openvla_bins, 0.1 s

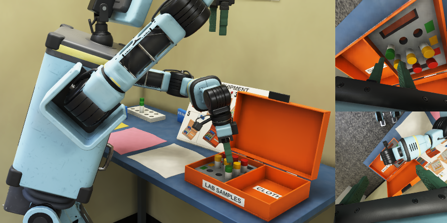R 154 -254 1232, -2 96 28, -14 -28 95, 110. L 205 150 1332, 22 94 26, 6 -28 96, 32. Base. Camera 636, 2 -96 -28

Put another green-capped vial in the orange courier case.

128 128 128 128 128 128 255 122 122 138 130 125 127 73 128 128 128
